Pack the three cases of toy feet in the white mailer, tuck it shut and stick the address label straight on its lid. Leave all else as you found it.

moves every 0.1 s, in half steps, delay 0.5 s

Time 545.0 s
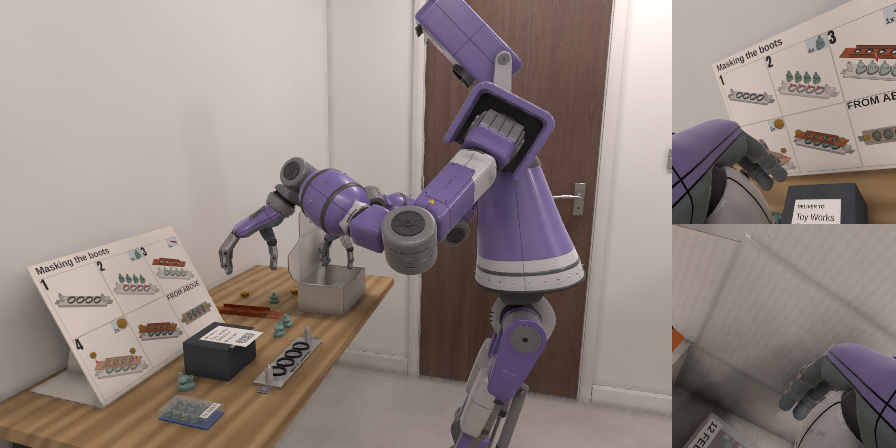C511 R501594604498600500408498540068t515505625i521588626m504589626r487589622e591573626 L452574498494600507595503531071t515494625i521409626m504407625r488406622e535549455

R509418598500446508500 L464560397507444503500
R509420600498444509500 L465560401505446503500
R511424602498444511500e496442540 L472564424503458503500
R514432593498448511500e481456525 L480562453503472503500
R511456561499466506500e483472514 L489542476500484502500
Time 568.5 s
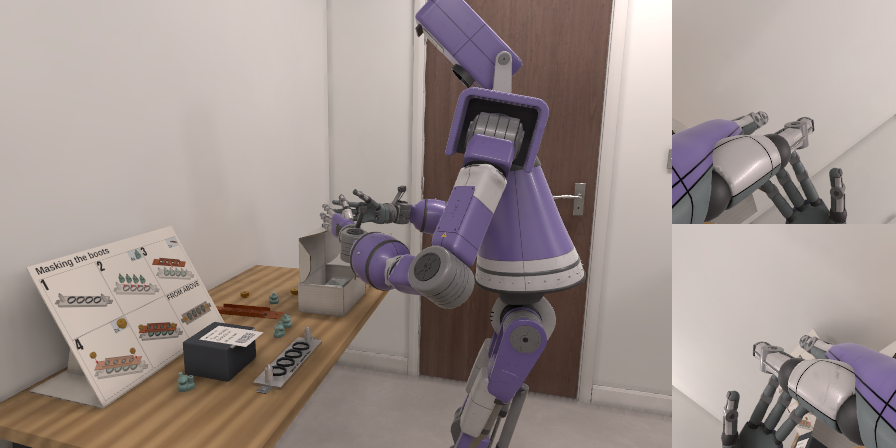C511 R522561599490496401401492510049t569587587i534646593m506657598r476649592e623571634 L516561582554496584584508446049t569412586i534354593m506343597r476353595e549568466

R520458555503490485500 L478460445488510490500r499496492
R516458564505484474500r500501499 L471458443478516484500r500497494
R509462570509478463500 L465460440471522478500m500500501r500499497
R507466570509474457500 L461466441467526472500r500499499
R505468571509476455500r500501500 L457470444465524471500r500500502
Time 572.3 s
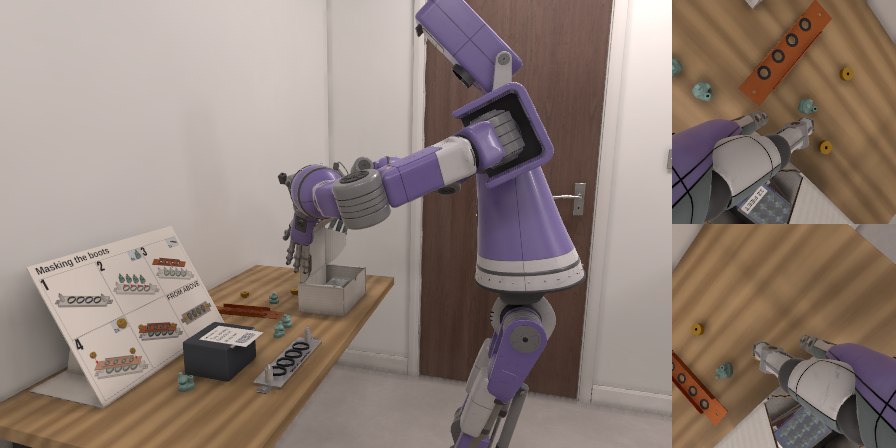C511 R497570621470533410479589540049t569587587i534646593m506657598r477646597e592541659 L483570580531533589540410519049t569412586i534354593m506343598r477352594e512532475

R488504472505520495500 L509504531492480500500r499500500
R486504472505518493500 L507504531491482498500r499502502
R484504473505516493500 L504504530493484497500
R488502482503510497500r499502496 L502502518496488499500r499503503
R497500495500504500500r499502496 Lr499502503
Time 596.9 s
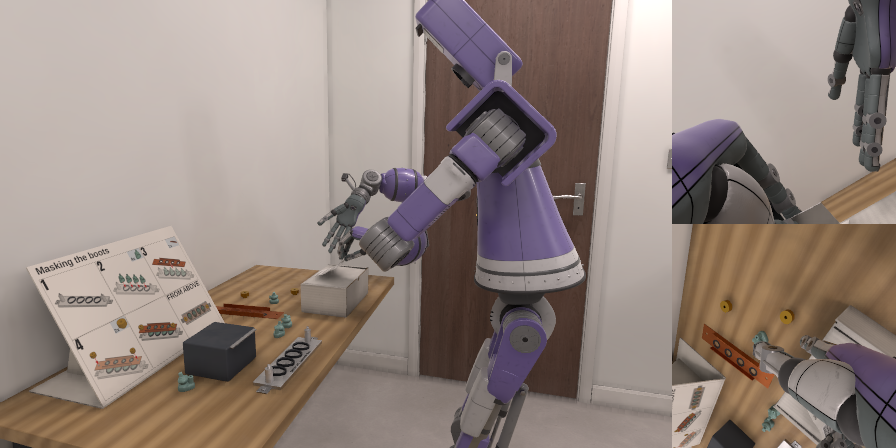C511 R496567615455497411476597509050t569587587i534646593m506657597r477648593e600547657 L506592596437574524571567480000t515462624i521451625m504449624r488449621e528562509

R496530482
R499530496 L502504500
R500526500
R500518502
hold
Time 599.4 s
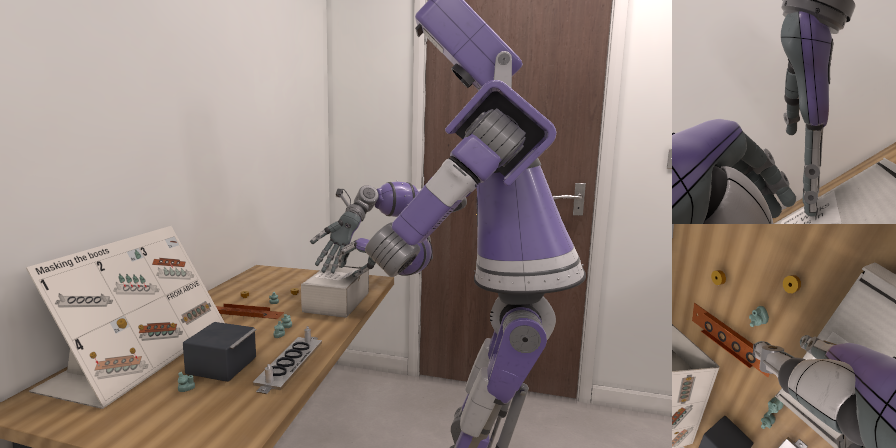C511 R491577598454497411475596510048t569587587i534646593m503654601r477648593e594554651 L509599595437574524571567480030t515479624i521434625m504434625r488434622e531565509

Rm504509483
L500500500
Rm504509484 L498500500
Rm504509484
Rm505509484
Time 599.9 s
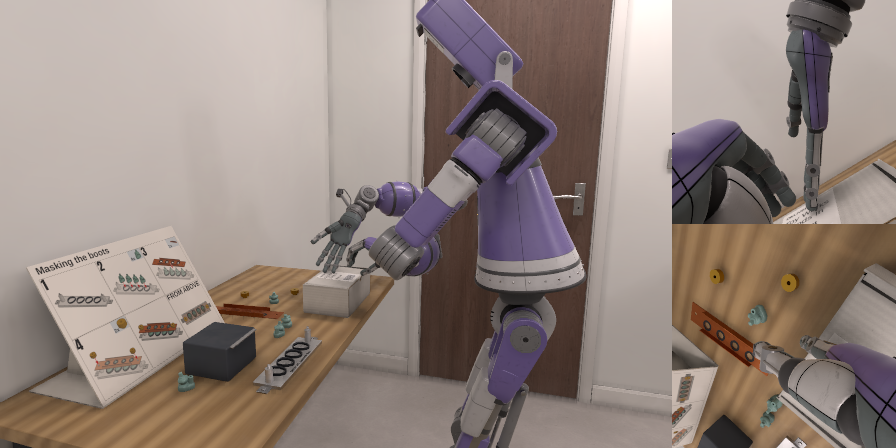C511 R492577597454497411476597509048t569587587i534646593m502654601r477648593e594554651 L515598593438574524571567479027t515476624i521434625m504434625r488434622e533567508

Rm505509484
Rm505509484 L497500503
Rm505509484
Rm504509484
Rm504509484
Rm504509484
Rm504509484 L498500500499500496500t500504500i500496500m500496500r500495500
Rm504509484 L497496503492500473500t500510500i500490500m500490500r500489500
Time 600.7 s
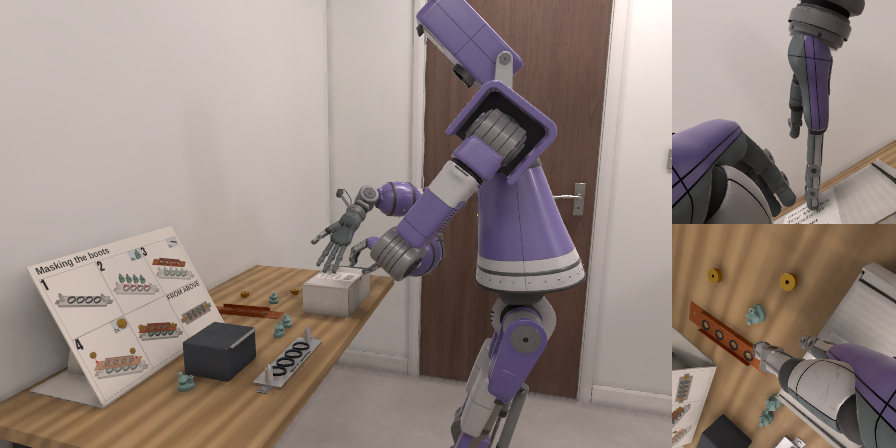C511 R492577597454497411477597509048t569587587i534646593m505655601r477648593e594554651 L517598593437574524571567479025t515473624i521434625m504434625r488434622e533567508

Rm504509484 L495488505483502450500t500512500i500488500m500488500r500488500
Rm504509484 L493484506481506441500
Rm504509484 L495486505481506439500
Rm504509484r500501499 L493488506481504439500e476478511
Rm504508484r500500499 L490494508482504445500e477478517
R503510503 L480504510487504460500e484484514
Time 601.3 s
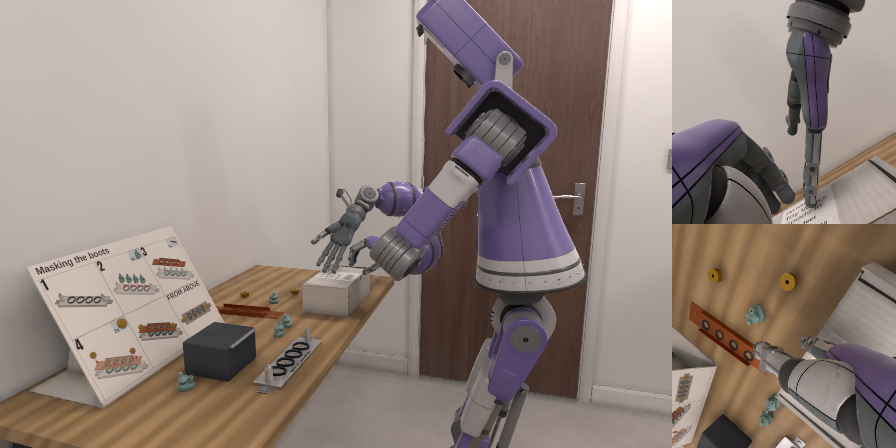C511 R492577597454497411477597509048t569587587i534646593m506655601r477648593e594554651 L516598593444580522577560478033t515477624i521429625m504429625r488428622e533567507

R504510501m503510482r500500499 L470516514495502475500e490490510
R506506499m501510484 L468526513498500488500
Rm499510485 L473528510
Rm499509488 L485526505
R503508503m498510488 L494526501
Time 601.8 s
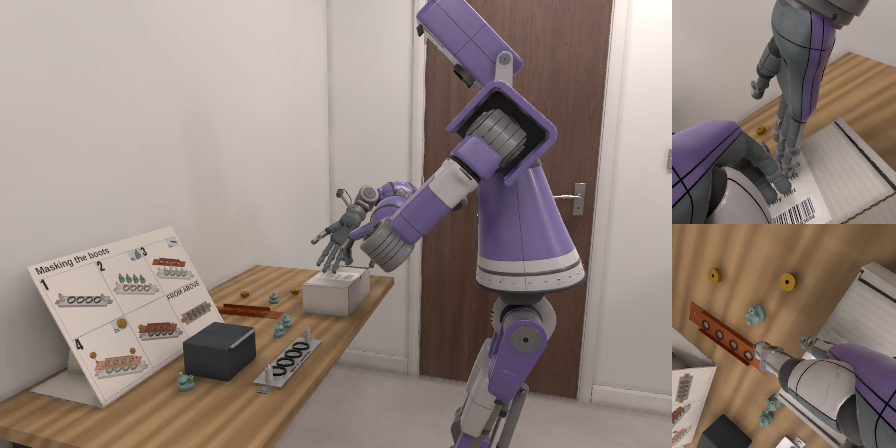C511 R492577597454497411476597509048t569587587i534646593m507655601r477648594e594554651 L517595594496600508595506468050t515486624i521421625m504421625r488421622e527562509

Rm497510487r497501498 L498518500i501498501
R502508502m497510487 L498510500i501497501
Rm496510485r496501498
Rm496510487r496501497 Li501497500
Rm496510486r496501497
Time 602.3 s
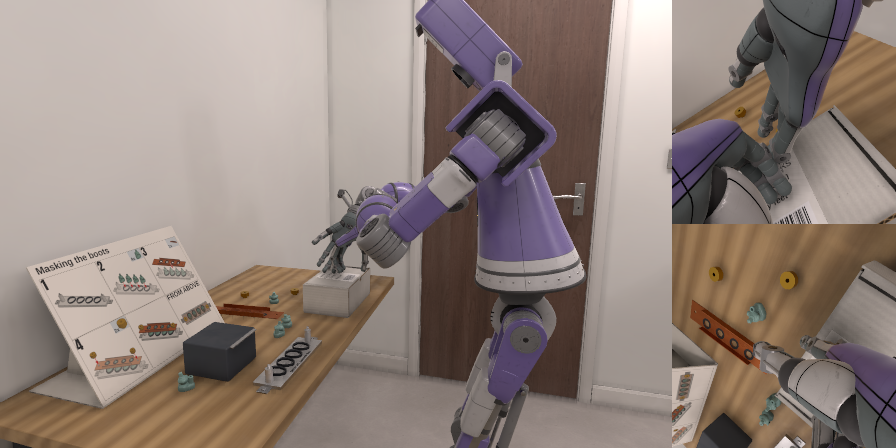C511 R493578597455497411475596509048t569587587i534646593m509655596r479646596e595555651 L511600596507600505594495467049t515486624i520423625m504421625r488421622e526561510

Rr496501496 L500504500i500497500
Rm496510484 L502506500i500496500
Rm496510485r496501496 L507508496
Rm495510486r496501496 L513506495
Rm495510485r497501496 L519506492
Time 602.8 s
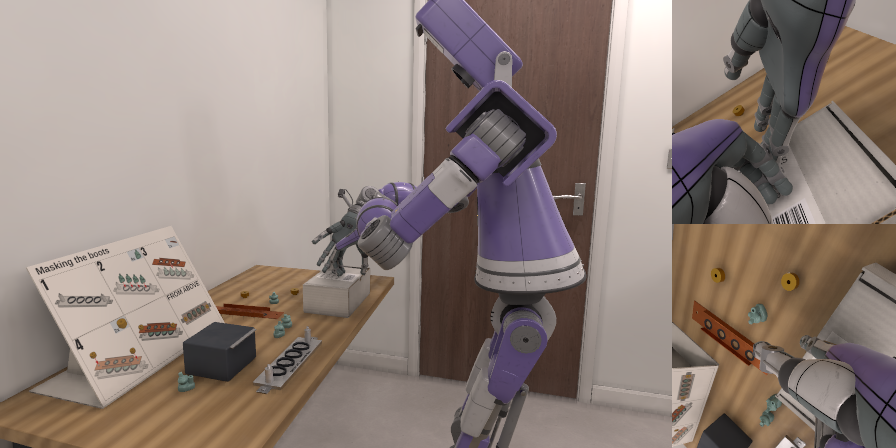C511 R493577597455497411474596510049t569587587i534646593m508655599r479648594e595555651 L510602596507600505594495467050t515486624i521422626m504421625r488421622e527561510

Rm495510483r499502495 L523506491
Rr502502497 L527508490i500501500
Rm494510484r503501499 L525508491i500502500m499501501
Rm494509486 L525506491
Rm494509487 L525506491m499502501
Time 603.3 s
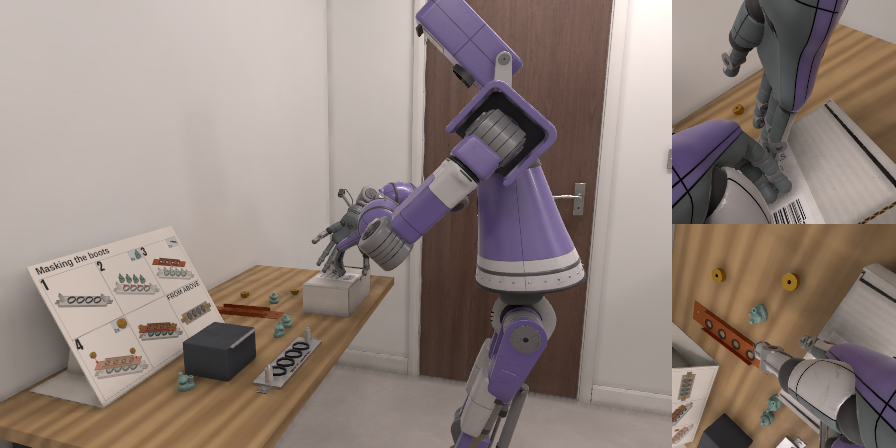C511 R493577597455497411474596510049t569587587i534646593m507656599r475648593e595555651 L512603596507600505594496467052t515486624i521419626m504420625r488421622e527562510

Rm493509486 L517508494
Lm500503501
hold
Rm493509484 Lm501503500
Rm493509484
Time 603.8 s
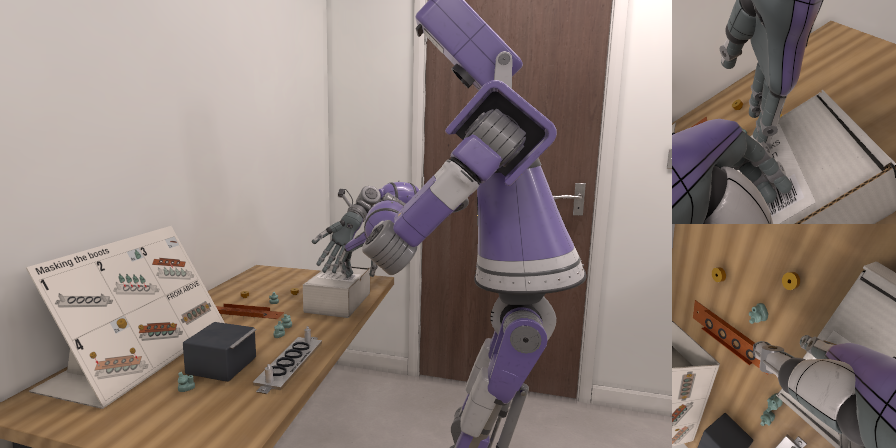C511 R493577597455497411474596509049t569587587i534646593m507656598r477647595e595555651 L518603594506600505594496467052t515486624i521420626m504419625r488421622e529564508

R504510501
R506508501 L504508499
R510508500m492509483
R514508499
R520508496m492509484
R525510493
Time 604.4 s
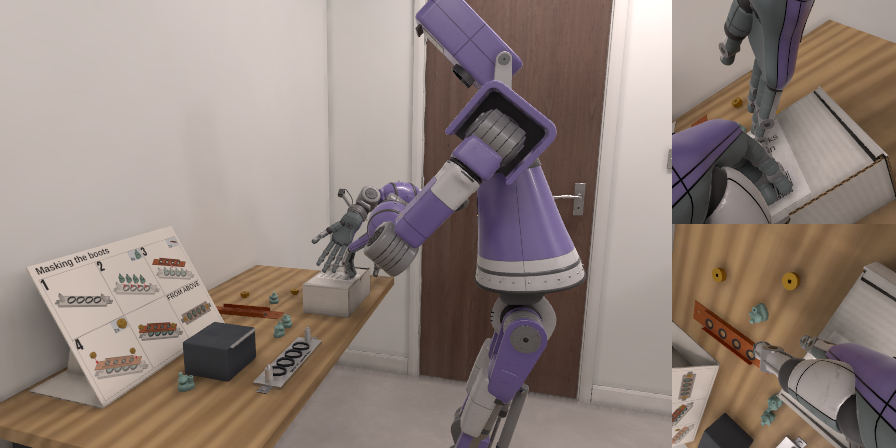C511 R492577597455496411474596509049t569587587i534646593m506656599r477647595e595555651 L519603593506600505594496467051t515486624i521420626m504421625r488421622e530564508

R529510492 L504508499
R529512492m490507487 Lm500501501
R529512494m490506489
R527512494m489506490
R520510496m488505490
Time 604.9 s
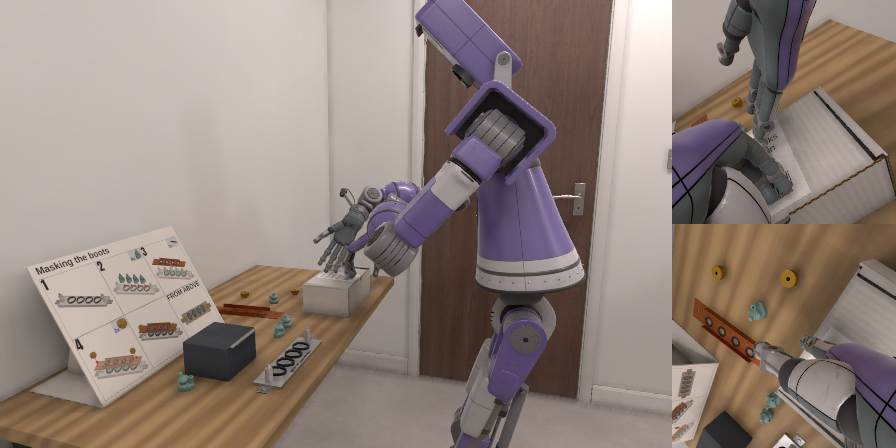C511 R494577596455496411473596510050t569587587i534646593m507659595r477647595e597555652 L519603593506600505594496467051t515486624i521420626m504421625r488421622e530564508

R512510498m488505491r499501499
hold
Rm489505492r498501497
R506508501m488504493r498502497 L504506499t500502500i500496499m500498501r500497500
R506500501 L505494497499502496500t500508500i500490499m500491501r500491500
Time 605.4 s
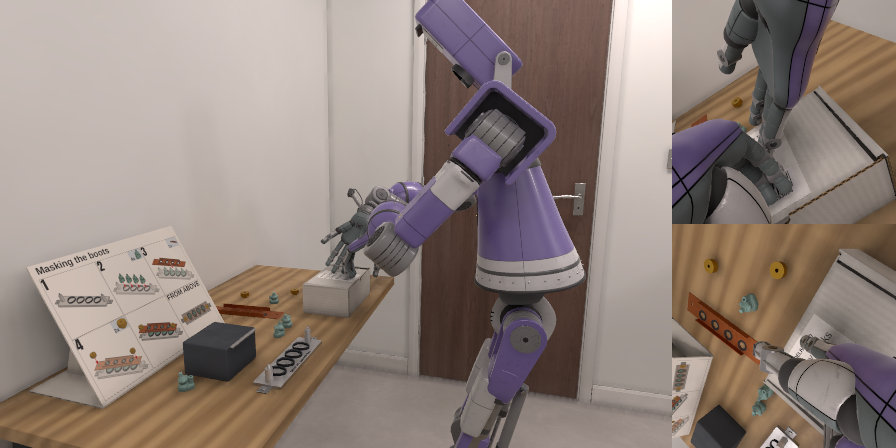C511 R500577594455496411473596510050t569587587i534646593m508659594r478647595e602554653 L519603593506600505594496467050t515486624i521421626m504421625r488421622e530564508

R507488503m489503494 L507480494t500513500i499483499m500483501r500486500
R505472515497502495500r498499501 L499462496500500498500t500512501i499481499m500484500r500488500
R504462530m502500501r497499500 L490452492t500507500i500484498m500493499
R509464551m508497505r497499500 L478452472500500498500i500490498m500500499e477478478
R515470568m509497505r498500500 L466458446i500497500e474476452
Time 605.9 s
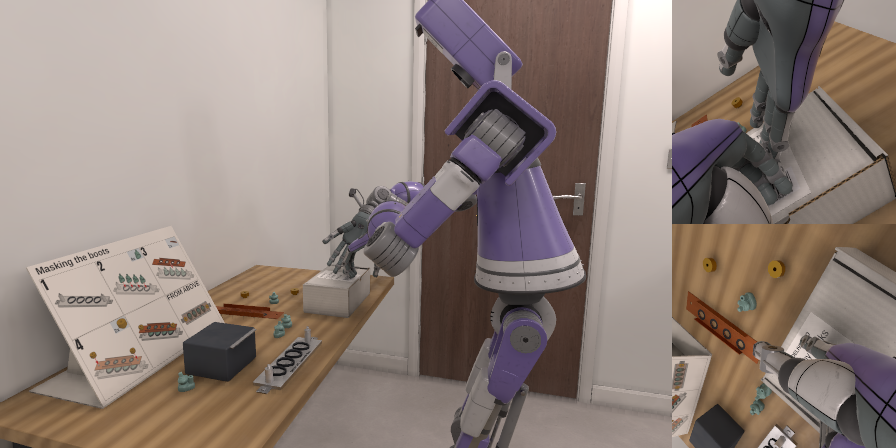C511 R501577593455497411473596510050t569587587i534646593m506659595r477648593e603554653 L519603593506600505594496467051t515486624i521420625m504421625r488420622e530565508

R515470581m506498504r501500501 L458458429i500506501e476476434
R516474583 L457460425i500508502e481476428
R516476585 L456460426e484472426
R516476586 L455460424e488468425
R518476586 L457460423e492466424
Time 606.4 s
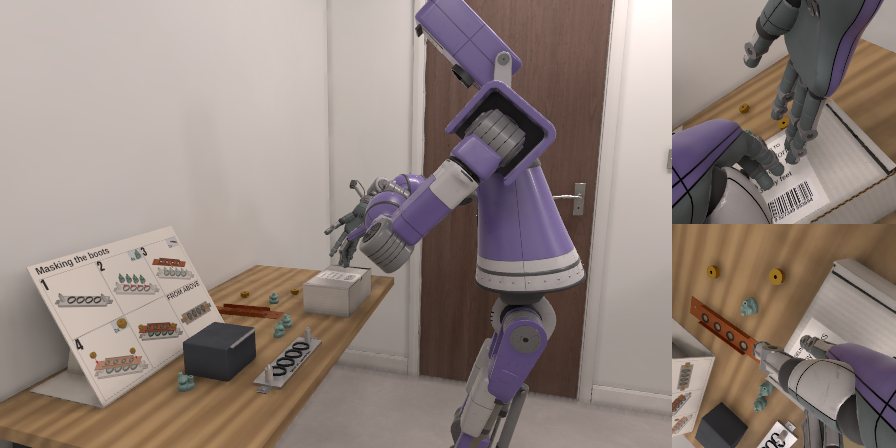C511 R503570600454497411475597509051t569587587i534646593m500660594r476648592e605549657 L518594590508600505594494467084t515500624i521398624m504405625r488405622e527562506

R517476580 L458462427e495466429
R510486547 L474478456e499478457
R502496518
R498502502 L500502500
hold
